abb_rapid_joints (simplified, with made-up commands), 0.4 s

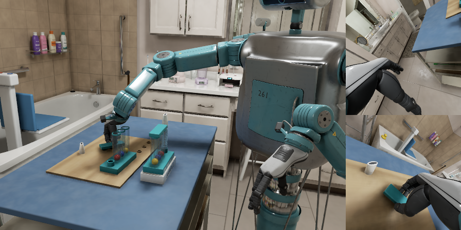R joints 84 45 -102 72 56 -88 129, 541 -442 811, 0 0 -100, -6 -100 0, 28, tips 15 26 124, 24 69 125, 6 69 125. L joints 12 16 -11 137 7 -101 20, 419 215 878, 0 0 -100, -100 0 0, 96, tips 15 12 123, 21 -106 124, 4 -106 125. Torso joints 284. Base. Camera 970 559 1267, -56 -77 -29, -81 58 4
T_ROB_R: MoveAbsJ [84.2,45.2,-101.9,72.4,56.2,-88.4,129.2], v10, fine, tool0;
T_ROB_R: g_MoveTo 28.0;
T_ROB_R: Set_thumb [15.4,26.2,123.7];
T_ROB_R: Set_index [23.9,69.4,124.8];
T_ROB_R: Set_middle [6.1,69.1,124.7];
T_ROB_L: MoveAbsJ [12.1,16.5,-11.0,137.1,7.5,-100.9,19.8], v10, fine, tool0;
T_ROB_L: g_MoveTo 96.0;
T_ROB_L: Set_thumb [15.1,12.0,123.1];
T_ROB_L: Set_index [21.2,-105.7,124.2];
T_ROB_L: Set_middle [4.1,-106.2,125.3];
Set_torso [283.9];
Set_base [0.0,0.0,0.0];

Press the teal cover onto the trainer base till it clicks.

T_ROB_R: MoveAbsJ [91.9,51.2,-102.2,85.4,55.0,-91.6,122.3], v200, fine, tool0;
T_ROB_R: g_MoveTo 13.0;
T_ROB_R: Set_thumb [18.2,54.0,113.5];
T_ROB_R: Set_index [21.8,55.1,120.9];
T_ROB_R: Set_middle [5.5,54.5,119.5];
T_ROB_L: MoveAbsJ [12.1,16.5,-11.0,137.1,7.5,-101.0,19.8], v10, fine, tool0;
Set_base [-0.2,0.0,0.0];
